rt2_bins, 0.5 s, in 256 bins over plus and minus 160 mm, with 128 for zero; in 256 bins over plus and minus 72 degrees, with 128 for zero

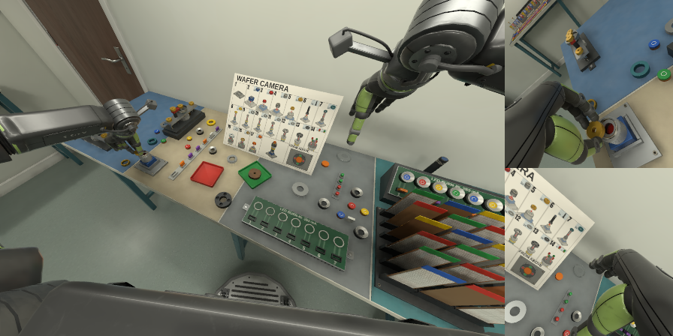R 452 -195 306, 0 0 -100, 94 -33 0, 96, tips 15 -12 123, 21 106 124, 4 106 125, -13 107 122, -28 104 102. L 504 486 101, 1 3 -100, -36 -93 -3, 18, tips 15 -28 125, 24 -62 125, 6 -59 125, -10 -42 56, -22 -42 50. Base. Head 6 50. Camera 99 9 546, 63 6 -77, 10 -99 0

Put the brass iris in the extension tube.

0 128 128 128 128 128 128 0 128 128 128 128 128 128 128 128 128 128 128 128 128 128 128 135 127 123 130 134 128 247 127 132 129 128 126 128 128 126 129 128 128 128 128 128 128 128 128 128 128 128
